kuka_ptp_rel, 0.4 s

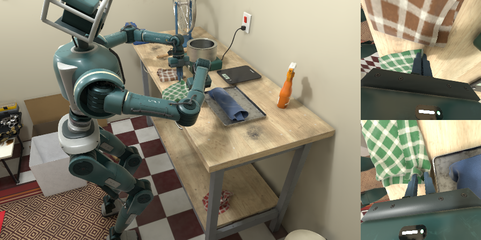R joints 75 24 -73 86 -94 82 -30, 505 -21 918, 0 34 -94, 100 -1 0, 18. L joints 82 46 -83 93 -87 83 -43, 498 192 909, 0 -20 -98, 100 1 0, 2. Torso joints 360. Base. Camera 42 -1081 1647, 27 75 -61, 94 -34 -1

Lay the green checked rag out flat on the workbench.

R: PTP_REL {A1 0.02, A2 0.00, A3 0.04, A4 -0.35, A5 0.06, A6 0.02, A7 -0.35}
L: GRIP(3.5)
